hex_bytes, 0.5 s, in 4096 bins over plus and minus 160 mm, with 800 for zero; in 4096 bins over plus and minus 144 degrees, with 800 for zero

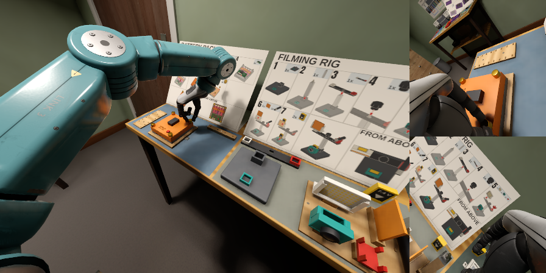R 428 135 59, 0 100 0, 41 0 91, 16, tips 15 25 125, 15 69 126, 6 43 74. L -58 297 444, 0 100 0, 100 0 10, 3, tips 15 -33 124, 16 -58 126, 6 -44 71. Base. Head 24 41. Camera 352, 0 66 75, 100 0 0

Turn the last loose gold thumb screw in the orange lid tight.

800800800800800800D39800800800800800800800800800820807805803803ADDFFF8008008008008008008017FD7D6800800800800800
